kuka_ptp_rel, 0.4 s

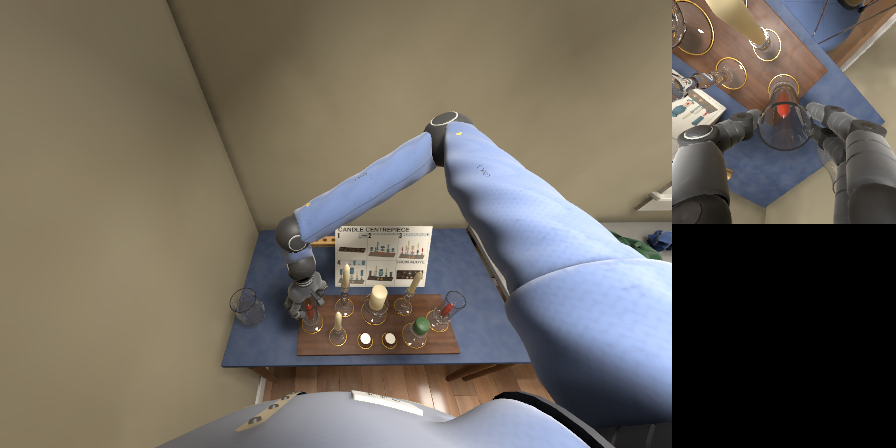R joints 87 7 -116 121 -68 -17 73, 467 91 215, 1 2 -100, -62 78 1, 55, tips 0 -39 176, 15 38 178, -15 39 178. Torso joints 909. Base. Camera 138 -3 984, 68 -1 -74, -1 -100 0

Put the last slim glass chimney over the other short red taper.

PTP_REL {A1 -0.05, A2 0.08, A3 0.19, A4 -0.65, A5 0.09, A6 0.96, A7 -0.63}
GRIP(40.0)
